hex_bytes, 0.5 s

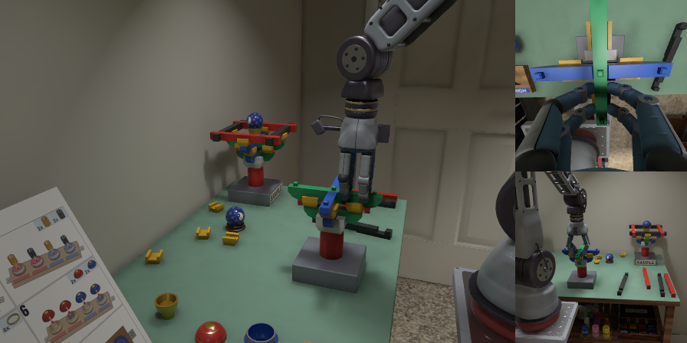R 185 298 756, 0 100 0, 36 0 93, 13, tips 19 -15 147, 18 15 147, -18 15 146, -18 -15 147. Base. Camera 1263, -1 32 95, 100 2 0

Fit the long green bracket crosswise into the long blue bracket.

800800800800800800C1C80076E80780089B81180089A81180075D80D800800800
